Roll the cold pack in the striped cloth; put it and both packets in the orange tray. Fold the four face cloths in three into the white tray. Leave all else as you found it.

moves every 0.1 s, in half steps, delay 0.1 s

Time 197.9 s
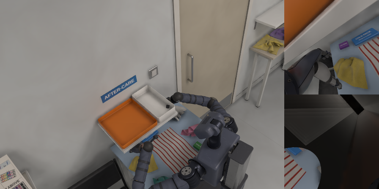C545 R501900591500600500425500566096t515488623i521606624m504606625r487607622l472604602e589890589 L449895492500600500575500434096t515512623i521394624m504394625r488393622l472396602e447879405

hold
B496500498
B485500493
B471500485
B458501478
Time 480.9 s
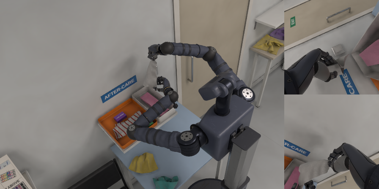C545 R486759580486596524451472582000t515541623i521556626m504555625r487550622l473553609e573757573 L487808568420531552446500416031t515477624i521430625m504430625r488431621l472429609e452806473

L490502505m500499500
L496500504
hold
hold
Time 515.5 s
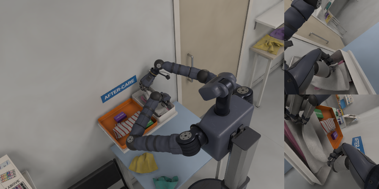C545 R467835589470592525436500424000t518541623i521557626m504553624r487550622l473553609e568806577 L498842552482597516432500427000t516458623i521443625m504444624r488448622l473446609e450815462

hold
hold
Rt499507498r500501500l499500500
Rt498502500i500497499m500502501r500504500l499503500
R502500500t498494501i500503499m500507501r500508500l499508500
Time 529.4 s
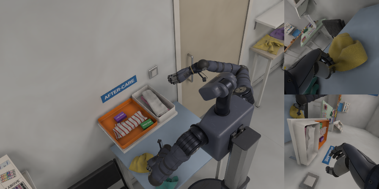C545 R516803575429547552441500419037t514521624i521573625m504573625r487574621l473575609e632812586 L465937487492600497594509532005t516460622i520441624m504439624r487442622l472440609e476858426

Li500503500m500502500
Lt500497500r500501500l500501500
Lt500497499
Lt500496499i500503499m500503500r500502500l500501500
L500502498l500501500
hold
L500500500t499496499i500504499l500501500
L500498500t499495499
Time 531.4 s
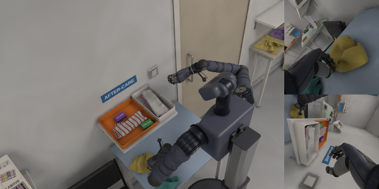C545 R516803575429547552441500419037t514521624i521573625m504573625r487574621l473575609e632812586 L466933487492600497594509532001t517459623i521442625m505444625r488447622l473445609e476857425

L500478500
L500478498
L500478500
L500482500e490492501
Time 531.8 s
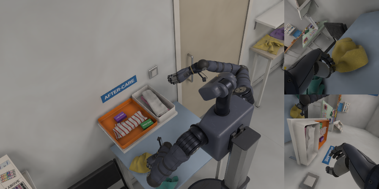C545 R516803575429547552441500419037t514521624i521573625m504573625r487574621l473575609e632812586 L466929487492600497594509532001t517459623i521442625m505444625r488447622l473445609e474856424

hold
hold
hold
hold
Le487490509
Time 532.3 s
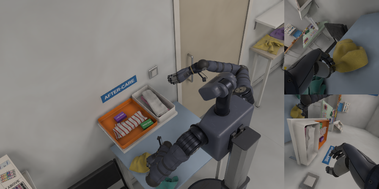C545 R516803575429547552441500419037t514521624i521573625m504573625r487574621l473575609e632812586 L465927487492600497594509532001t517459623i521442625m505444625r488447622l473445609e473854424

Le475480518
Le468476524
Le468474526
Le468472526
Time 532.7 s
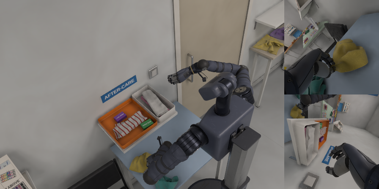C545 R516803575429547552441500419037t514521624i521573625m504573625r487574621l473575609e632812586 L466927487491600497594509532001t517459623i521442625m505444625r488447622l473445609e469851427

L500498500e472474528
L506492502500502498500e481480521
L516484507500508498500e489488509
L531470512500516498500
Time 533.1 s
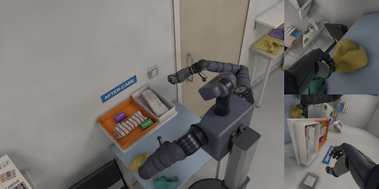C545 R516803575429547552441500419037t514521624i521573625m504573625r487574621l473575609e632812586 L466926487492600497594509532001t517459623i521442625m505444625r488447622l473445609e463846432

L545454517500522498500
L555444522500526498500
L560440526500528496500
L562440528500530496500e494496526
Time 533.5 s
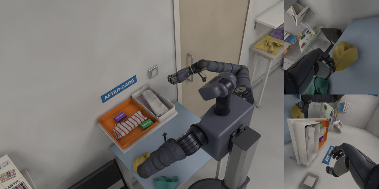C545 R516803575429547552441500419037t514521624i521573625m504573625r487574621l473575609e632812586 L475917491493600499598507517001t517459623i521442625m505444625r488447622l473445609e462844433

L562442528500530498500e496496534
L562444530500528498500e501500540
R500498500 L564446532500528498500e507504545
L566450532500526498500e495480578
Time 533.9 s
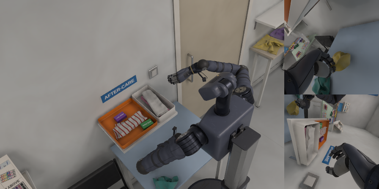C545 R516803575429547552441500419037t514521624i521573625m504573625r487574621l473575609e632812586 L489904497495600500600505495001t517459623i521442625m505444625r488447622l473445609e461844440

L564454532500526498500e480442619
L562454532498526498500e485424635
L564452534498526498500e504426630
L564450534498526500500e521434618
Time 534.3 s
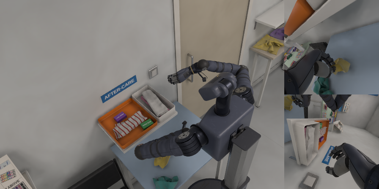C545 R516803575429547552441500419037t514521624i521573625m504573625r487574621l473575609e632812586 L503894505496600502597504475001t517459623i521442625m505444624r488447622l473445609e459835462

L564448534498526500500e530440602
L560444532498524498500e531444584
L552440531500522498500e528446568
L546436533500522498500e527446556
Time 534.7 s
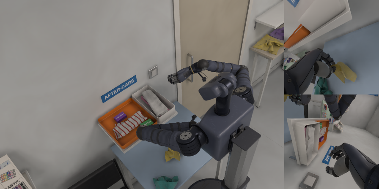C545 R516803576429547552441500419037t514521624i521573625m504573625r487574621l473575609e632812586 L516882512497600501590504457001t517459623i521442625m505444624r488447622l473445609e464821485

L542430535500522500500e525438552
L540426535500522500500e527418552
L540422535500522500500e533388552
L538418532500520500500e531370544
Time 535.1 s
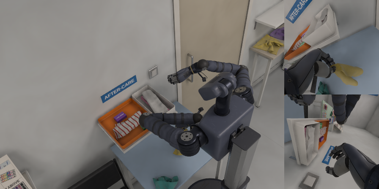C545 R516803576429547552441500419037t514521624i521573625m504573625r487574621l473575609e632812586 L526867520497600502582504443001t517459623i521442625m505444624r488447622l473445609e470807497

L532416528500518500500e529366524
L523416521500516500500e526376506
L515414515500512502500e515390491
L507412510502508502500e509404481
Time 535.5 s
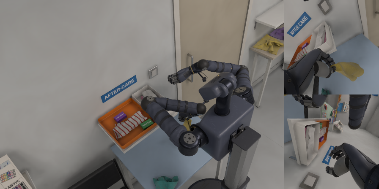C545 R516803576429547552441500419037t514521624i521573625m504573625r487574621l473575609e632812586 L532849526497600503573504432001t518459623i521442625m505444624r488447622l473445609e476779503

L500412506e502408468
L496410502502504500500e497418460
L494410500504504502500e499414450
L492408499504502504500e499420446
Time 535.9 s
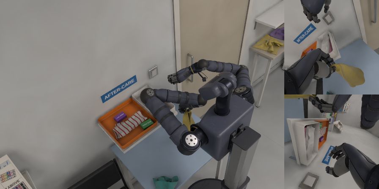C545 R516803576429547552441500419037t514521624i521573625m504573625r487574621l473575609e632812586 L533830528496600504570506429001t518459623i521442625m505444624r488447622l473445609e477759497

L490404499504502504500e495436446
L488406499504502504500e498432438
L488408501506502504500e502436436
L488410501506500504500e495456446
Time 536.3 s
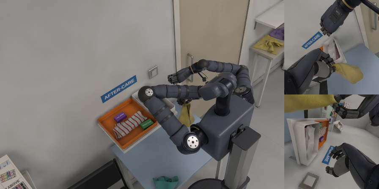C545 R516803576429547552441500419037t514521624i521573625m504573625r487574621l473575609e632812586 L531810528493599508568511428001t518459623i521442625m505444625r488447622l473445609e477743484

L486412501504500504500e493472453
L482416501504500504500e491476455
L478422501506500504500e497468448
L474424502506500504500e500466440
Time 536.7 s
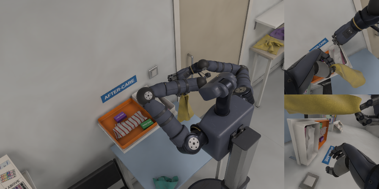C545 R516803575429547552441500419037t514521624i521573625m504573625r487574621l473575609e632812586 L528790528489599511568515428001t517459623i521442625m505444625r488447622l473445609e476735473

L464422506506498504500e494478443
L449420509506498506500
L437422512506498506500
L431426518506496504500
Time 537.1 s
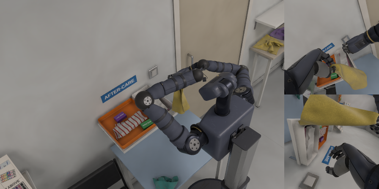C545 R516803575429547552441500419037t514521624i521573625m504573625r487574621l473575609e632812586 L520773529486598515568521429001t517459622i521442625m505444625r488447622l473445609e474730461

L427432521506496504500
L426442525506496506500
L432456532504496504500
L439470540502496502500e490508499
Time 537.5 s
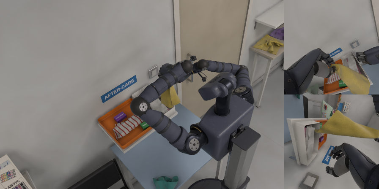C545 R516803575429547552441500419037t514521624i521573625m504573625r487574621l473575609e632812586 L503758534482597518569526432001t517459622i521442625m505444625r488447622l473445609e470732455

L443484546e494508506
L445494553502498502500
L444498559
L442496562
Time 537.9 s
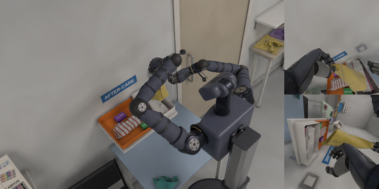C545 R516803575429547552441500419037t514521624i521573625m504573625r487574621l473575609e632812586 L490754543480596518570527434001t517459622i521442625m505444625r488447622l473445609e468734457

L440498566
L442498566502498500500
L446498565
L459498553
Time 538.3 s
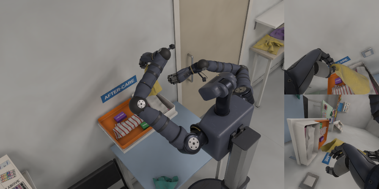C545 R516803575429547552441500419037t514521624i521573625m504573625r487574621l473575609e632812586 L477753557480596518570527434001t517459622i521442625m505444625r488447622l473445609e467738464

L472500536
L485498519
hold
hold
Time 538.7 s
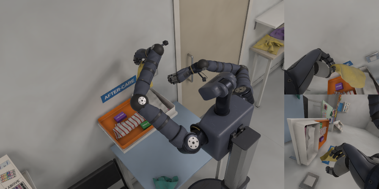C545 R516803576429547552441500419037t514521624i521573625m504573625r487574621l473575609e632812586 L470753566480596518571527434001t517459622i521442625m505444625r488447622l473445609e468741470

hold
L500500500
hold
hold
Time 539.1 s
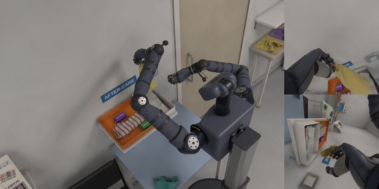C545 R516803575429547552441500419037t514521624i521573625m504573625r487574621l473575609e632812586 L470753566480596519570528435001t517459622i521442625m505444625r488447622l473445609e468741470

hold
hold
hold
hold
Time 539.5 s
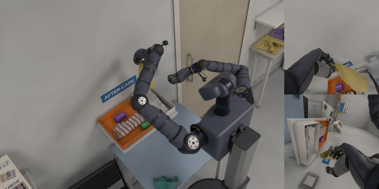C545 R516803576429547552441500419037t514521624i521573625m504573625r487574621l473575609e632812586 L470753566480596519570528435001t517459622i521442625m505444625r488447622l473445609e468741470

hold
hold
hold
hold
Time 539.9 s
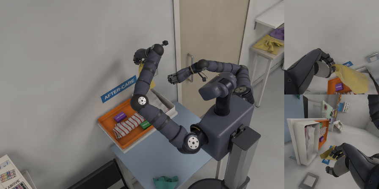C545 R516803576429547552441500419037t514521624i521573625m504573625r487574621l473575609e632812586 L470753566480596519570528435001t517459622i521442625m505444625r488447622l473445609e468741470

hold
hold
hold
hold
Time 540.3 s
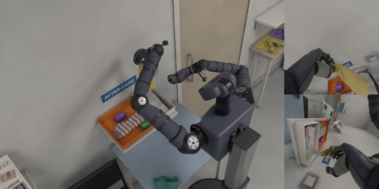C545 R516803575429547552441500419037t514521624i521573625m504573625r487574621l473575609e632812586 L470753566480596519570528435001t517459622i521442625m505444625r488447622l473445609e468741470

hold
hold
hold
hold
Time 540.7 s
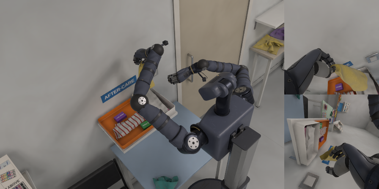C545 R516803576429547552441500419037t514521624i521573625m504573625r487574621l473575609e632812586 L470753566480596519570528435001t517459622i521442625m505444625r488447622l473445609e468741470

hold
hold
hold
hold
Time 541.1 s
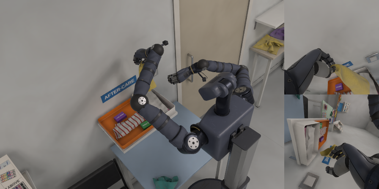C545 R516803576429547552441500419037t514521624i521573625m504573625r487574621l473575609e632812586 L470753566480596519570528435001t517459622i521442625m505444625r488447622l473445609e468741470

hold
hold
hold
hold
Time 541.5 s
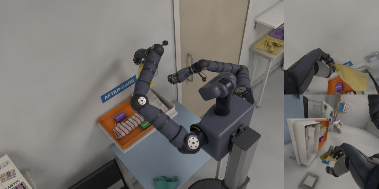C545 R516803576429547552441500419037t514521624i521573625m504573625r487574621l473575609e632812586 L470753566480596519570528435001t517459622i521442625m505444625r488447622l473445609e468741470

hold
hold
hold
hold
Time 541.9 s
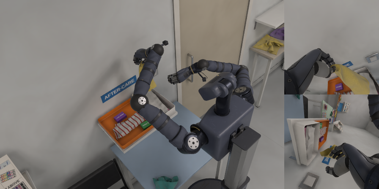C545 R516803576429547552441500419037t514521624i521573625m504573625r487574621l473575609e632812586 L470753566480596519570528435001t517459622i521442625m505444625r488447622l473445609e468741470

hold
hold
hold
hold
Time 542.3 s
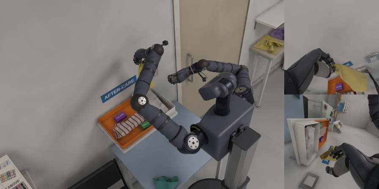C545 R516803576429547552441500419037t514521624i521573625m504573625r487574621l473575609e632812586 L470753566480596519570528435001t517459622i521442625m505444625r488447622l473445609e468741470

hold
hold
hold
hold
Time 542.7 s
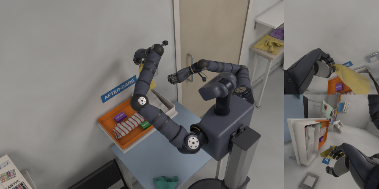C545 R516803576429547552441500419037t514521624i521573625m504573625r487574621l473575609e632812586 L470753566480596519570528435001t517459622i521442625m505444625r488447622l473445609e468741470

hold
hold
hold
hold
